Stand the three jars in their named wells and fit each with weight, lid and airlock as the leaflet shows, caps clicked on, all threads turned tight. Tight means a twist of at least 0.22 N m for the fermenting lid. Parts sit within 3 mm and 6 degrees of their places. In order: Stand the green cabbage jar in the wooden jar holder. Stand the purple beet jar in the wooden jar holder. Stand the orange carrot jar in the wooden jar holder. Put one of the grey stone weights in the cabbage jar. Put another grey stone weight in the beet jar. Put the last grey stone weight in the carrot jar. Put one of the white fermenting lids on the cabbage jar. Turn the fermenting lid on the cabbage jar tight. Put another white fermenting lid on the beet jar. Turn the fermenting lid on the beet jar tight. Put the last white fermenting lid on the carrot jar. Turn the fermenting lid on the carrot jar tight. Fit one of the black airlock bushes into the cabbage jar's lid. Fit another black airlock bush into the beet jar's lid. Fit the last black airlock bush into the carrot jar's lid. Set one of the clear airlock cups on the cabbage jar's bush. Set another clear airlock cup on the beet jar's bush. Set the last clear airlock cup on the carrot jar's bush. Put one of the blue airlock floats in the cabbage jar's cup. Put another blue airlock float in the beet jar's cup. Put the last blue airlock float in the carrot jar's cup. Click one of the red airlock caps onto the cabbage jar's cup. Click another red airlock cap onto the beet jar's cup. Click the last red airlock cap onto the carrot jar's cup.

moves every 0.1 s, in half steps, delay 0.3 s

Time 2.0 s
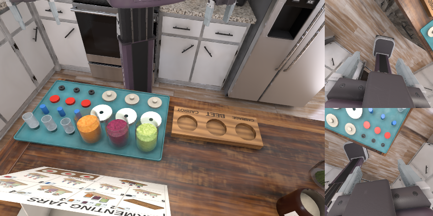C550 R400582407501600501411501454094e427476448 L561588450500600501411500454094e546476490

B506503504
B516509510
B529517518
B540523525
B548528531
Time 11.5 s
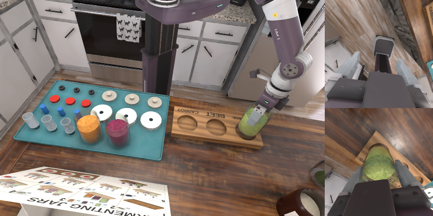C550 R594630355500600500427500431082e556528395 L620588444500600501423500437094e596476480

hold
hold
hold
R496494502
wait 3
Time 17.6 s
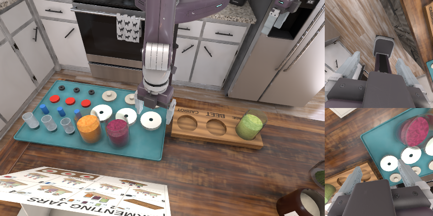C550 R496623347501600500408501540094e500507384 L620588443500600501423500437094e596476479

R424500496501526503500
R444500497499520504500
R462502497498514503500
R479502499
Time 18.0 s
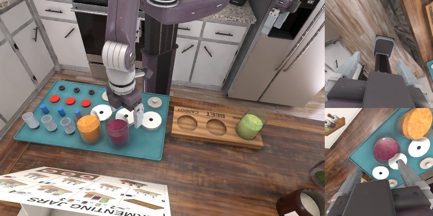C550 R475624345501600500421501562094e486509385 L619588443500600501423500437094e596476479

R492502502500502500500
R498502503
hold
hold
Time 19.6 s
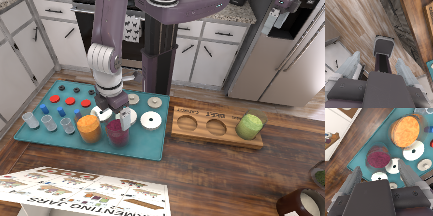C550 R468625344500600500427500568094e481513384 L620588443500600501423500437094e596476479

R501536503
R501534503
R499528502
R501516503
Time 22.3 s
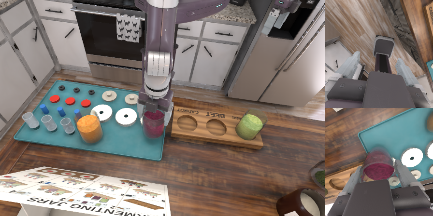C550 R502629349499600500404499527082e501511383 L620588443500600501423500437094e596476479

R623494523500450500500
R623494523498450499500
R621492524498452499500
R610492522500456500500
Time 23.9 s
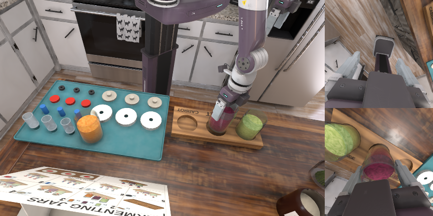C550 R564630359500600500416500445082e542515392 L620588443500600501423500437094e596476479

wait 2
R498498503
R499502502
R499506502
R499506502
R498506503
R499504502
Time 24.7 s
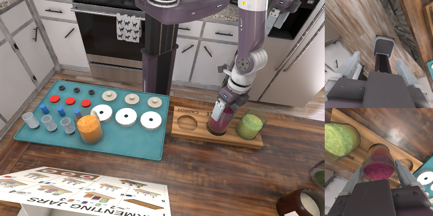C550 R563631359500600500416500445082e542515392 L620588443500600501423500437094e596476479

R499504502
R499506502
R498506503
R501506503
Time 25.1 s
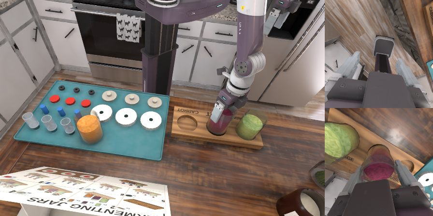C550 R563633359500600500416500445082e542517391 L620588443500600501423500437094e596476479

R501506503
R501506503
R498506503
R498506503
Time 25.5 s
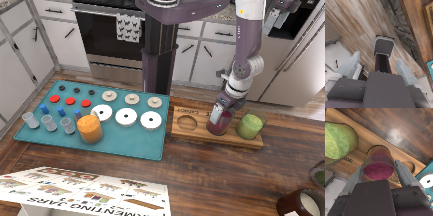C550 R563636359500600500416500445082e543520391 L620588443500600501423500437094e596476479

R498506503
R499502502
R499494502
hold
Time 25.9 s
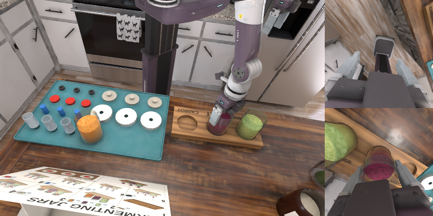C550 R563639359500600500416500445082e543522390 L620588443500600501423500437094e596476479

hold
hold
hold
hold
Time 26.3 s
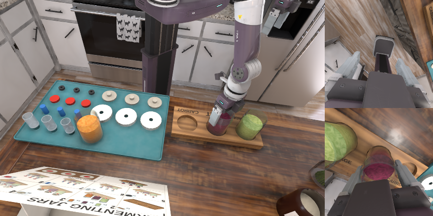C550 R563639359500600500416500445082e543522390 L620588444500600501423500437094e596476479

R501498503500500500513
hold
hold
hold
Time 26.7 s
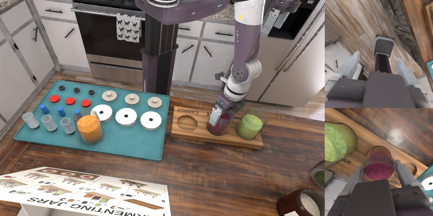C550 R563639359500600500416500445082e543522390 L620588443500600501423500437094e596476479

R498496503
R498488503
R498474503
R499454502
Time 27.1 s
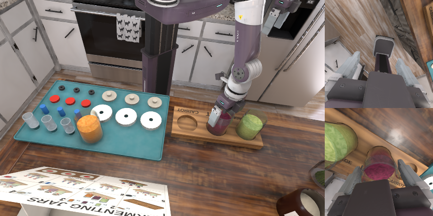C550 R564639359500600500416500445094e543522390 L620588444500600501423500437094e596476479

R497444501
R493444503
R484452502500504500500
R469464499500508500500
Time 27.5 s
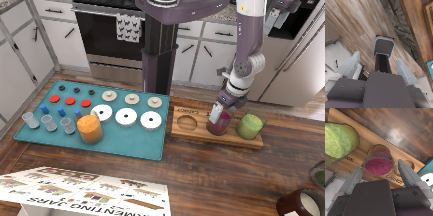C550 R563632359500600500416500445094e542518391 L620588443500600501423500437094e596476479

R450476496500512500500
R432486494500518500500
R414492492500522500500
R396496492500526500500
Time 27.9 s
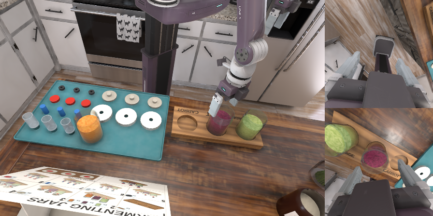C550 R559623359500600499414500448094e539509393 L620588444499600501423500437094e596476479

R382498490502530501500
R375500490501532503500
R374500487499534502500
R373502489499534502500
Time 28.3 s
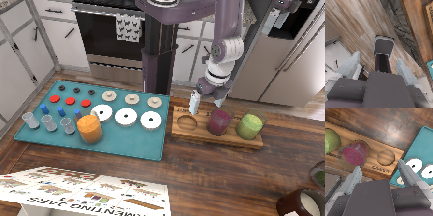C550 R540622357501600499407501463094e528505391 L620588444499600501423500437094e596476479

R375502490501532503500
R375500490501532503500
R373500489499534502500
R372500491499534502500
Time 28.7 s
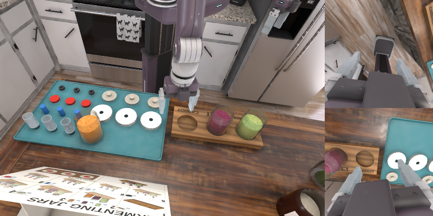C550 R515623354501600500401501486094e512504388 L620588443499600501423500437094e596476479

R372500491501532503500
R375500490501532503500
R376500489499532502500
R376500489499532502500
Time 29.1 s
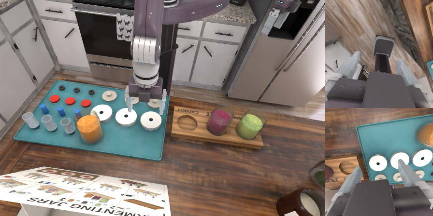C550 R489623352501600500401501510094e495505387 L620588443500600501423500437094e596476479

R380500491501532503500
R390500493501530503500
R406500494499524502500
R427500495499520502500
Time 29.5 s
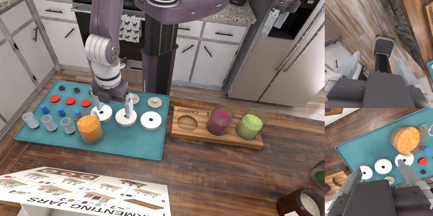C550 R463623349501600500405501533094e479509388 L620588443500600501423500437094e596476479

R446500496498514503500
R465502499501508503500
R481502500499506502500
R492504502
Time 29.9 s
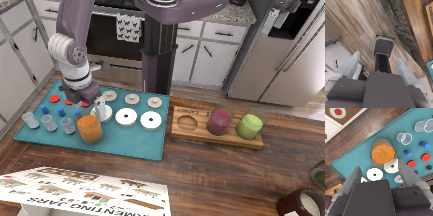C550 R445624348501600500412501548094e468514389 L619588443500600501423500437094e596476479

hold
hold
R501498503
hold
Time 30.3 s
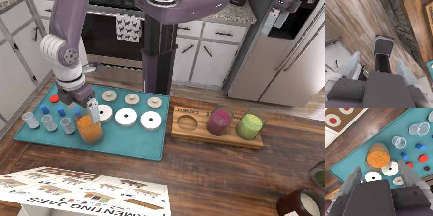C550 R441625347500600500414500551094e466516389 L620588443500600501423500437094e596476479

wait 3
R501512503
R502526501
R502536501
R500538500
R501538503
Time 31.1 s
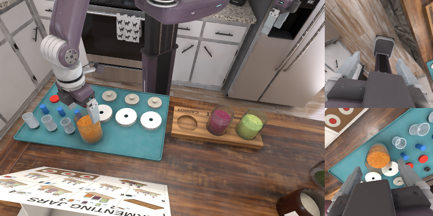C550 R441626347500600499414500551094e466517389 L620588443500600501423500437094e596476479

R501536503
R501532503
R501528503
R501516503
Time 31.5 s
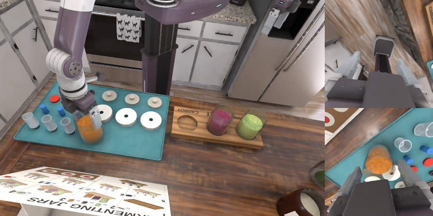C550 R442634347500600500414500551094e465524387 L620588443500600501423500437094e596476479

hold
hold
R499498504500500500478
hold
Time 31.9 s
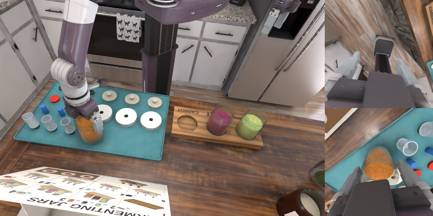C550 R442640347500600500414500551094e464529386 L620588443500600501423500437094e596476479

hold
hold
hold
hold
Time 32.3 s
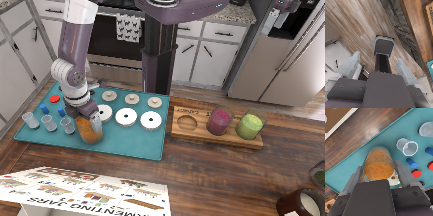C550 R442640347500600500414500551082e464529386 L620588443500600501423500437094e596476479

R501492503
R502484504500498500500
R511470505500496500500
R524456506500494500500
R544448510500488500500
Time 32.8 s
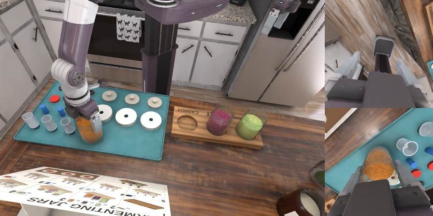C550 R442640347500600500414500551082e464529386 L620588443500600501423500437094e596476479

R562452514500484500500
R582464517500478500500
R597478520500474500500
R610488522500470500500
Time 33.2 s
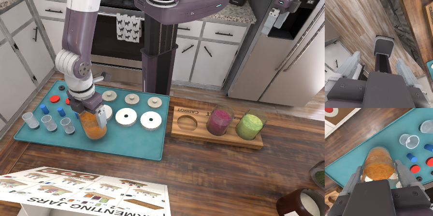C550 R448633348500600500411500545082e467522387 L619588443500600501423500437094e596476479

R618492524501468498500
R624492526501466498500
R624492526501466498500
R624494526500466500500
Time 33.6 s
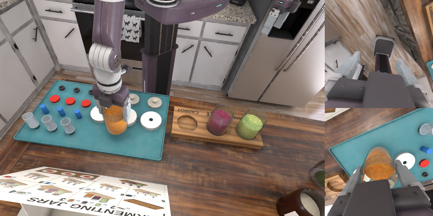C550 R468630352499600499404499527082e479513386 L620588443500600501423500437094e596476479

R624494526500466500500
R625492524501466498500
R622492525501466498500
R617494526501468498500
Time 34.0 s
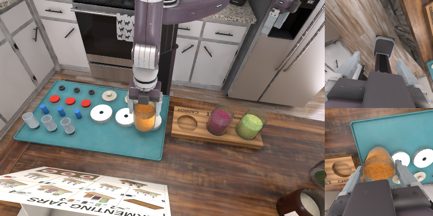C550 R494629356499600499400499503082e495509386 L620588443500600501423500437094e596476479

R606494524498472499500
R591492518498476499500
R571492515500480500500
R552496512501486498500
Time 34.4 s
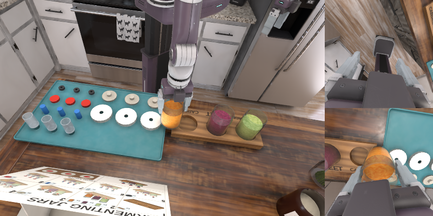C550 R518629360500600500402500480082e512507387 L620588443500600501423500437094e596476479

R535500509499490497500
R518502505
R505504503500498500500
R501500503
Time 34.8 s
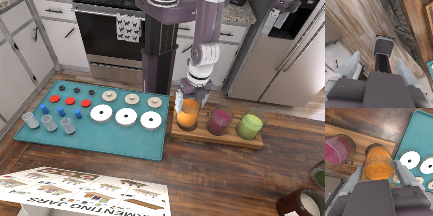C550 R532629363500600500405500468082e522507390 L620588443500600501423500437094e596476479

R501496503
hold
hold
R501496503
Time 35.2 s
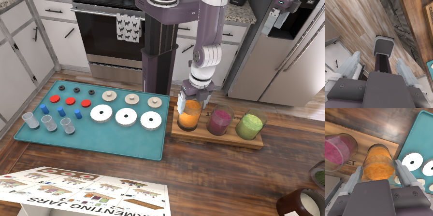C550 R533630363500600500406500466082e524509389 L620588443500600501423500437094e596476479

R501502503
R501506503
R501506503
R501506503
R499506504
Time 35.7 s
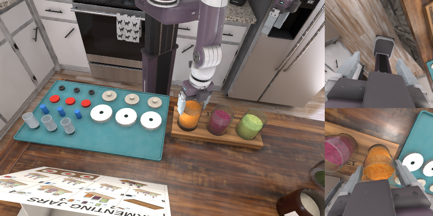C550 R534631363500600500406500466082e524509389 L620588443500600501423500437094e596476479

R499506504
R499504504
R501504503
R501506503
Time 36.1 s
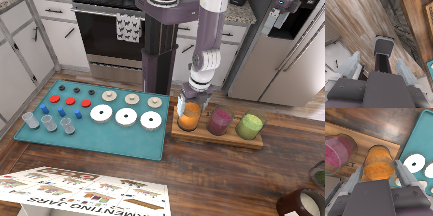C550 R534634363500600500406500466082e525511388 L620588443500600501423500437094e596476479

R499506502
R499506502
R501506503
R499506504
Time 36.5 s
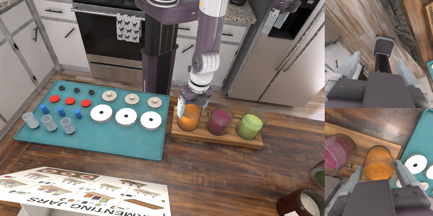C550 R534636363500600500406500466082e525514388 L620588443500600501423500437094e596476479

R499504504
R501502503
R501494503
hold
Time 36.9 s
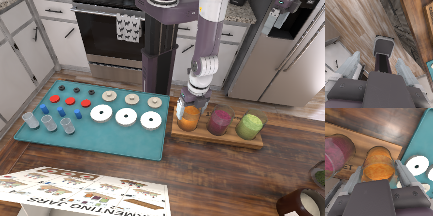C550 R534639363500600500406500466082e525516387 L620588443500600501423500437094e596476479

R499494502
hold
hold
hold
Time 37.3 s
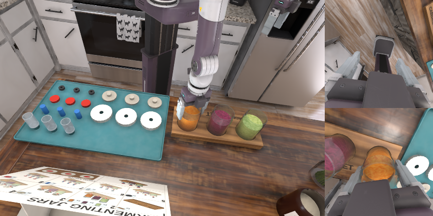C550 R534639363500600500406500466082e525516387 L620588443500600501423500437094e596476479

R501498503500500500512
hold
hold
hold
R499496502
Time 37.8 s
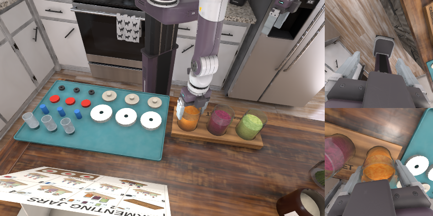C550 R534639363500600500406500466091e525516387 L620588443500600501423500437094e596476479

R499488502
R499478502
R499460504
R498444506
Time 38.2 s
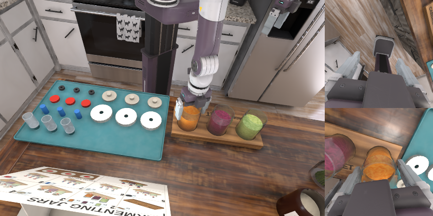C550 R534638363500600500406500466094e525516387 L620588443500600501423500437094e596476479

R496442507500502500500
R491450511500504500460
R480462520500506500460
R466472530502510501467
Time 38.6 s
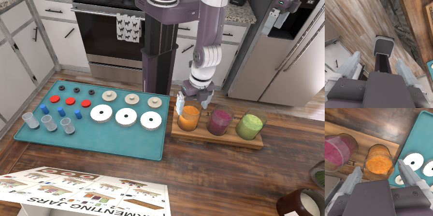C550 R534631363500600499406500466094e524509389 L620588443500600501423500437094e596476479

R450482544502516501500
R438488555500520500500
R424502570500524500500
R415518576502526501500
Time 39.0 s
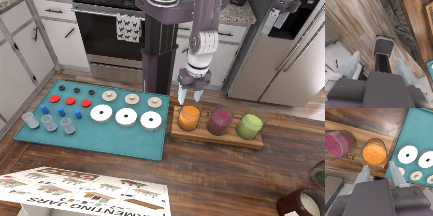C550 R528622368500600499404500472046e521501394 L620588443499600501423500437094e596476479

R418542571502526501500
R428560563502524501500e449552512 Le501500498
R442570553502520501500
R456570543500514500500
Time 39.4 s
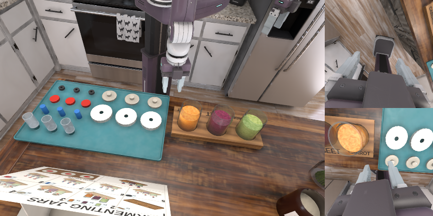C550 R513624381500600499401500489046e512498396 L620588444499600501423500437094e596476479

R471568529500510500500
R482564520499506502500
R492546509
R497528505
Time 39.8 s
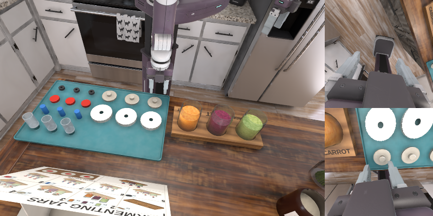C550 R502639391500600500400500502046e502510395 L620588444500600501423500437094e596476479

Re503518583
R501502503
Re503506588
Re503506588
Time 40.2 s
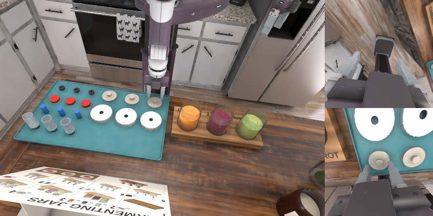C550 R500648393500600500400500504046e500520392 L620588443500600501423500437094e596476479

Re503506588
Re503506588
Re503506588
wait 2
R501500503
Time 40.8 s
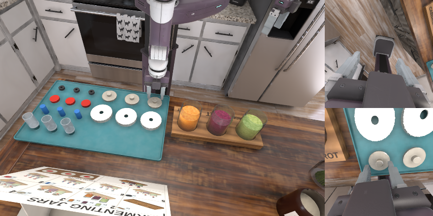C550 R500648393500600500400500504046e500521392 L620588443500600501423500437094e596476479

R498512503
R498526503
R498532503
R498530503
R499518502
R501504503
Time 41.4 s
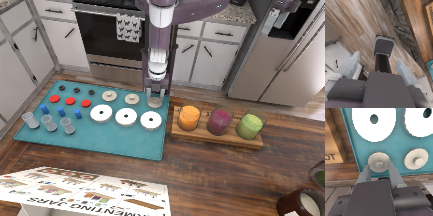C550 R500652393500600500400500504046e500524391 L620588443500600501423500437094e596476479

hold
hold
hold
R499498502500500500466
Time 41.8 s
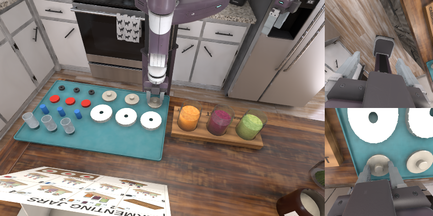C550 R500655393500600500400500504046e500528390 L620588443500600501423500437094e596476479

hold
hold
hold
hold
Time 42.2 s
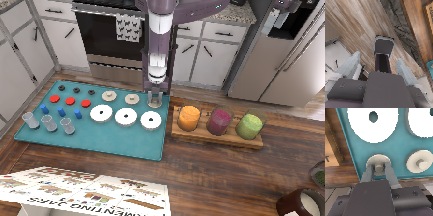C550 R500655393500600500400500504022e500528390 L620588443500600501423500437094e596476479

hold
R501490503
R501476503
R501456503
R501438503
R507428500500498500500
R518424495500496500500
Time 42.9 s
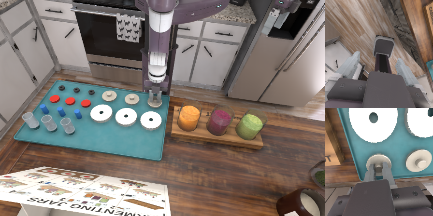C550 R500653393500600500400500504021e500526390 L620588443500600501423500437094e596476479

R535422487500492500500e531426518 Le499500502
R549424484501488498500e542428508 Le498502503
R558432481501486498500e548436503 Le497502505
R563440477501484498500e552446498 Le497502505
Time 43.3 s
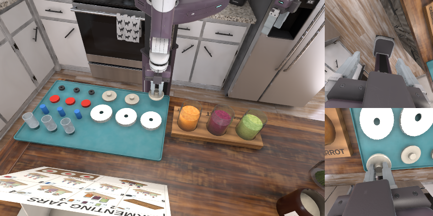C550 R502639392499600499400500502021e502512395 L620588444500600501423500437094e596476479

R563448477500484500500
R560462477500486500500
R558472481500486500500
R557478482500486500500
